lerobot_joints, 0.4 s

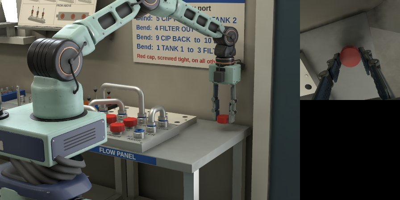R joints 4 63 -25 58 26 63 -26, 660 -178 53, 0 1 -100, -4 -100 -1, 46. Torso joints 357. Base. Camera -890 -911 527, 81 54 -24, 55 -83 -2
{"j1.pos": 4.2, "j2.pos": 63.4, "j3.pos": -25.0, "j4.pos": 58.2, "j5.pos": 25.5, "j6.pos": 63.0, "j7.pos": -25.9, "grip.pos": 33, "t1.pos": 356.5, "forward.pos": 0.0, "left.pos": 0.0, "turn_left.pos": 0.0}

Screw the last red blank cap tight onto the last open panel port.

{"j1.pos": 1.6, "j2.pos": 45.7, "j3.pos": -18.8, "j4.pos": 82.9, "j5.pos": 16.3, "j6.pos": 54.3, "j7.pos": -63.8, "grip.pos": 26, "t1.pos": 356.5, "forward.pos": 0.0, "left.pos": 0.0, "turn_left.pos": 0.0}
